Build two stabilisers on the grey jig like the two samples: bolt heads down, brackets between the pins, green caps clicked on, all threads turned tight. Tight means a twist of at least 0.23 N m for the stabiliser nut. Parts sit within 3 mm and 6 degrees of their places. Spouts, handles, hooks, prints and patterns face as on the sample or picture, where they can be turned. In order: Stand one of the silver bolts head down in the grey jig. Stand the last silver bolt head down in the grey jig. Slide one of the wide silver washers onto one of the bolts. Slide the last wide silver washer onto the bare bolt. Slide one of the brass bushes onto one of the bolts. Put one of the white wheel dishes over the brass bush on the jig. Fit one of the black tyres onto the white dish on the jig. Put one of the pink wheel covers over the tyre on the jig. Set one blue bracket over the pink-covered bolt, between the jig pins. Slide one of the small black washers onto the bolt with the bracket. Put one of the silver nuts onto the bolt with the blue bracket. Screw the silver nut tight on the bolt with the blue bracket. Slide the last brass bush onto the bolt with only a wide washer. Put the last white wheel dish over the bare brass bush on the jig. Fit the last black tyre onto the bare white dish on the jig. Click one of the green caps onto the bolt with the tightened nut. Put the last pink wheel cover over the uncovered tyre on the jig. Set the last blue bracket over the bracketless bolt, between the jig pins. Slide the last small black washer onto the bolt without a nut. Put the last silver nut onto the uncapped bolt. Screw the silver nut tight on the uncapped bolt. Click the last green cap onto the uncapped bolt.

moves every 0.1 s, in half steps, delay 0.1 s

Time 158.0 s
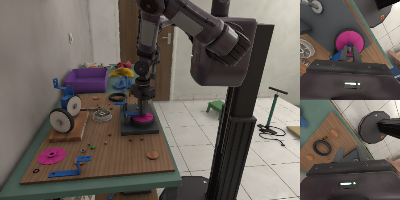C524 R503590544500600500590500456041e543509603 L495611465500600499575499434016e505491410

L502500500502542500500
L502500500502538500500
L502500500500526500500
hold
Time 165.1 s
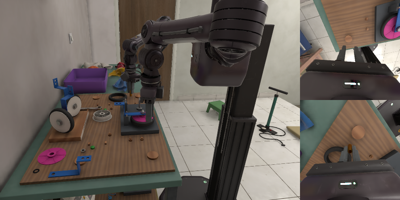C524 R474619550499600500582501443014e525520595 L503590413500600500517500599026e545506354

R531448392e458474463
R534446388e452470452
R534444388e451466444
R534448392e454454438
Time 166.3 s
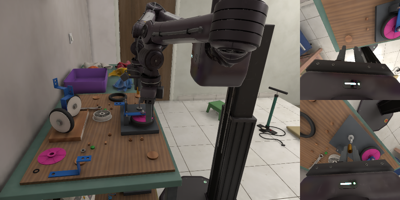C524 R488597502500600500582500443014e507502569 L503590413500600500517500599026e545506354

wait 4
R501500504
hold
R502498502
hold
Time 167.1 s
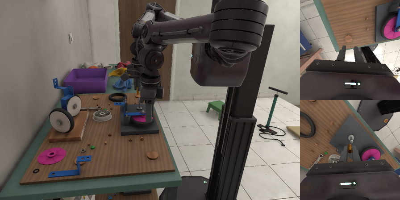C524 R488597502500600500582500443014e507502570 L503590413500600500517500599026e545506354

hold
R507502503
R509506502
R511514502
R511522502
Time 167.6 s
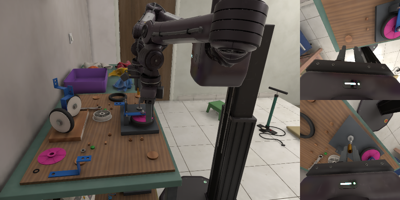C524 R489598502500600500583500444014e507503570 L503590413500600500517500599026e545506354

R509522502
R504518501
R502512502
R502506502
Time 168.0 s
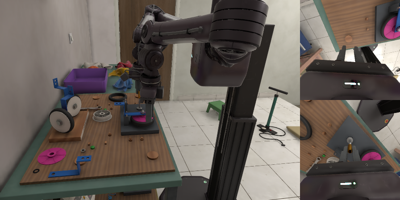C524 R490603503500600500583500444014e506506569 L503590413500600500517500599026e545506354

R502502502
hold
hold
R502502502
R502508502
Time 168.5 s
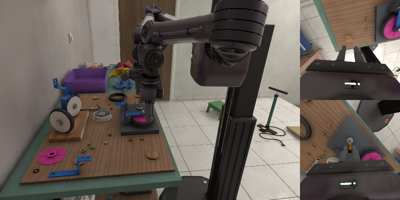C524 R490603502500600500583500443014e505506569 L503590413500600500517500599026e545506354

R502520502
R502530502e491510487
R502540502
R502544502
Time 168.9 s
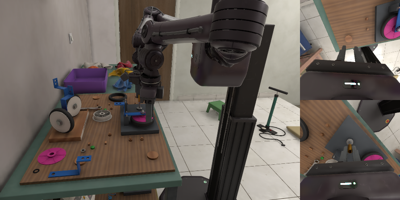C524 R490610502500600500582500443014e504509568 L503590413500600500517500599026e545506354

R502538502
R500528502500500500512
R502516502
R502506502
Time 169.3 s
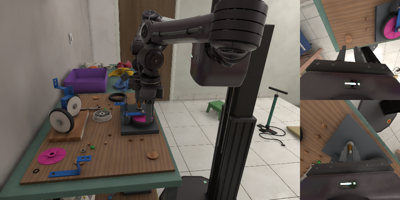C524 R490617503500600500583500444014e502513567 L503590413500600500517500599026e545506354

R502502502
R502500502
hold
hold
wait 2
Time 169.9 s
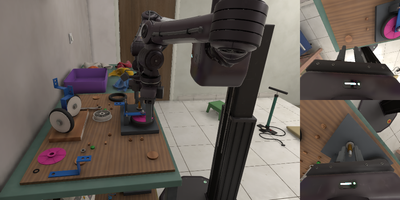C524 R490617503500600500583500444026e502513567 L503590413500600500517500599026e545506354

R502494502
R502488502
R502470502
R502452502500500500540
R496440501500500500540
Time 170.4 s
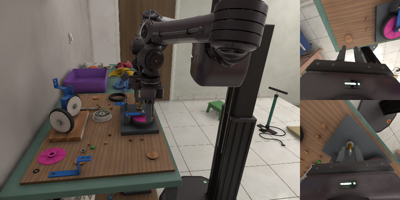C524 R490614502500600500583500444026e503511567 L503590413500600500517500599026e545506354

R485442497500500500540e509464494
R457460486500500500540e497472476
R428482477500500500540
R407506471500500500540
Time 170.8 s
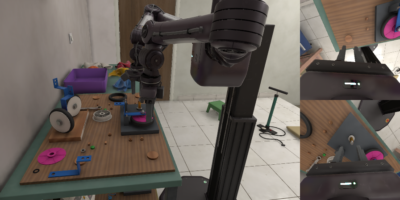C524 R483602500500600500583500444056e503505564 L504590413500600500517500599026e545506354

R394522465500500500537
R389532464
R392536466500500502500e471532410
R405538469e479530410
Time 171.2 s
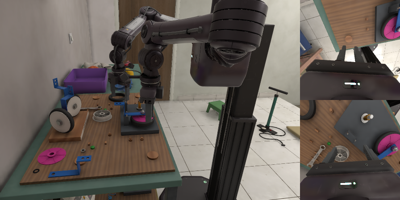C524 R459608492501600500582499443099e496510547 L503590413500600500517500599026e545506354

R420540476
R444538484
R468534492 L503498504
R487522498
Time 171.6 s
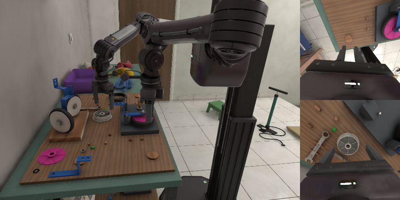C524 R443616487501600500582499443100e494518533 L503590412500600500517500599026e545506354

R498510502
R502504502
hold
hold
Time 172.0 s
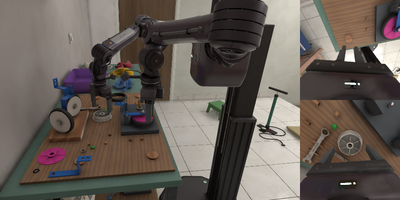C524 R442619487500600500583500444100e494519532 L503590413500600500517500599026e545506354

hold
R503502504
R503508504
R503520504
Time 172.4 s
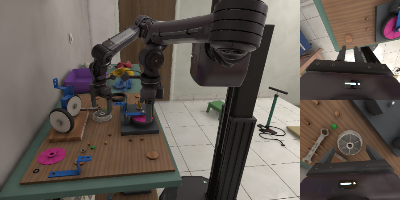C524 R442620487500600500582500443100e494520532 L503590413500600500517500599026e545506354

R502530502
R502534502
R501530504
R503520504
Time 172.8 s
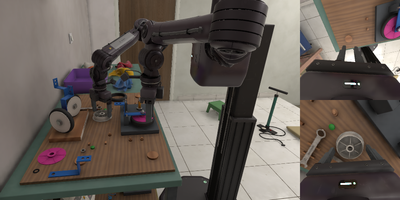C524 R441627487500600500582500443100e494524531 L503590413500600500517500599026e545506354

R502508502
R504502501
hold
hold
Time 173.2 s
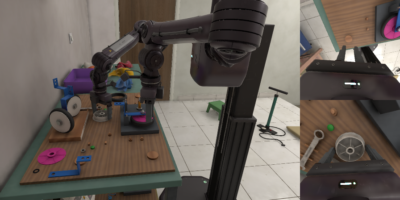C524 R442628487500600500583500443100e494525531 L503590413500600500517500599026e545506354

R503498504500500500483
hold
hold
R502498502
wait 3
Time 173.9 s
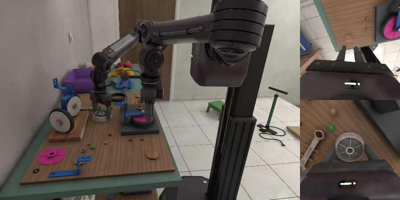C524 R441628487500600500582500443088e494525531 L503590413500600500517500599026e545506354

hold
R502498502500500500493
R502498502500500500504
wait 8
R505498503
hold
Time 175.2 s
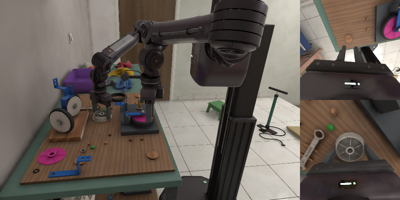C524 R442628487500600500582500443088e494525531 L503590413500600500517500599026e545506354

hold
hold
R503494504
R503488504
R505472503
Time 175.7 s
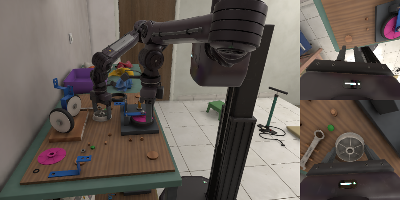C524 R442627487500600500583500444088e494524531 L503590413500600500517500599026e545506354

R509454502
R516432507
R529418511e508440531
R548418517e511442549
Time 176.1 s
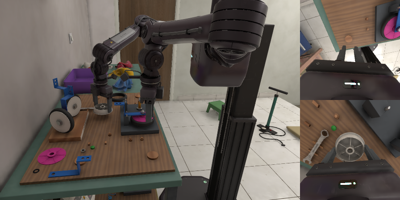C524 R445613488500600500583500444088e495515537 L503590413500600500517500599026e545506354

R570430523e516450564
R587454530
R596476535
R591488532
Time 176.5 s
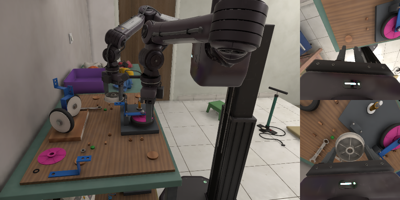C524 R462603494500600500583500443088e499506553 L503590413500600500517500599026e545506354

R580492526
R561496519e512494532
R541496513e510492520
R524498510
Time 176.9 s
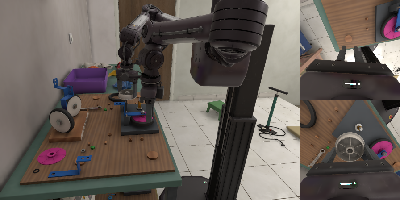C524 R476601498500600500583500443088e502505562 L503590413500600500517500599026e545506354

R513500506
hold
hold
R502498502
hold
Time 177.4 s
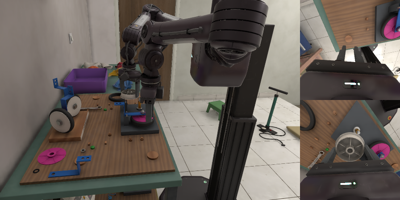C524 R477601499500600500582500443088e503505562 L503590413500600500517500599026e545506354

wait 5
R507498503
R513498506
R526498509
R539500515
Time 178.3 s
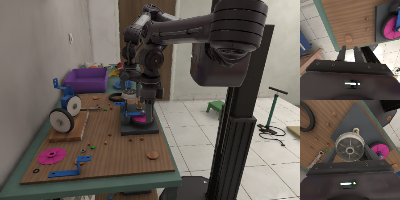C524 R480601499500600500582500443088e503505564 L503590413500600500517500599026e545506354

R550502519
R550506519
R535520512
R518532507e496512499
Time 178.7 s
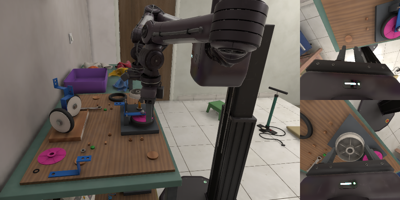C524 R489604503500600500582500443088e505506569 L504590413500600500517500599026e545506354

R507534503
R502526500
R502520502
R502514502
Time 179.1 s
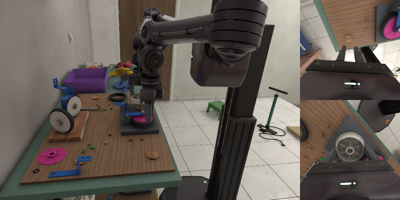C524 R490610503500600500583500444088e504509568 L503590413500600500517500599026e545506354

R502508502
R502504502
R500502502
hold
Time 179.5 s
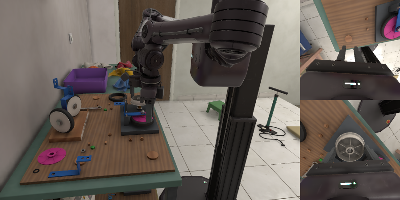C524 R490612503500600500582500443088e503510567 L503590413500600500517500599026e545506354

hold
hold
R502502502
R502508502
R502520502
